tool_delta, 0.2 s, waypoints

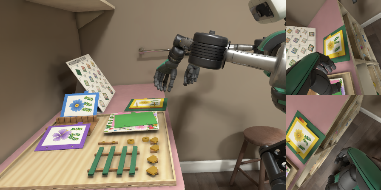R 223 279 1277, -28 40 -87, -25 85 47, 20, tips 17 23 107, 17 72 108, 6 44 74, -10 40 66, -21 39 60. L 90 262 1060, -22 94 -25, 39 -15 -91, 37, tips 15 -21 124, 21 -73 125, 4 -73 125, -13 -73 121, -28 -75 110. Base. Camera 385, -2 26 97, 100 7 0

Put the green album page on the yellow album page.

R521491526495488485495t500499500i500497500m500499500r501500500l501500500 L496510500496484510501t500500500i500500500m500500500r500500500l500500500 B500500500
